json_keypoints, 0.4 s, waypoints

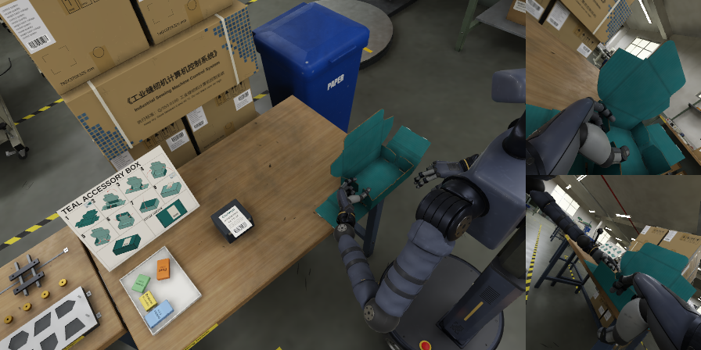R 264 -69 836, 32 50 -80, 49 64 59, 67, tips 15 5 124, 24 85 125, 6 90 125, -10 40 66, -22 39 59. L 415 123 872, 3 -99 -13, -100 -3 0, 33, tips 19 -13 125, 16 -80 126, 7 -44 73, -9 -40 65, -21 -40 58. Base. Camera -107 773 2047, 55 -28 -79, -60 -79 -14
{"right": {"points": [225.1, -128.8, 932.3, 242.5, -96.7, 810.0, 284.9, -40.6, 862.0], "thumb": [15.1, 4.9, 124.4], "index": [23.8, 85.0, 125.4], "middle": [6.0, 89.7, 125.2], "ring": [-9.7, 39.7, 65.7], "little": [-21.6, 38.6, 59.1]}, "left": {"points": [412.3, 241.4, 887.7, 388.8, 121.8, 871.6, 442.0, 123.2, 871.7], "thumb": [19.5, -13.4, 124.7], "index": [16.3, -79.5, 125.8], "middle": [6.5, -43.8, 73.1], "ring": [-9.5, -39.9, 64.9], "little": [-21.3, -39.7, 57.9]}, "base": [0.0, 0.0, 0.000]}

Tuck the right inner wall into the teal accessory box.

{"right": {"points": [249.8, -242.1, 917.6, 270.5, -191.7, 805.0, 293.4, -144.8, 852.2], "thumb": [15.1, 13.1, 124.4], "index": [23.8, 78.0, 125.3], "middle": [6.0, 80.7, 125.1], "ring": [-9.7, 39.8, 65.9], "little": [-21.0, 38.7, 58.3]}, "left": {"points": [412.3, 243.8, 884.0, 387.4, 124.3, 867.6, 443.5, 125.8, 867.6], "thumb": [15.0, -11.7, 124.5], "index": [15.1, -81.6, 125.6], "middle": [6.6, -43.8, 72.3], "ring": [-9.5, -39.9, 65.0], "little": [-20.6, -39.9, 57.2]}}
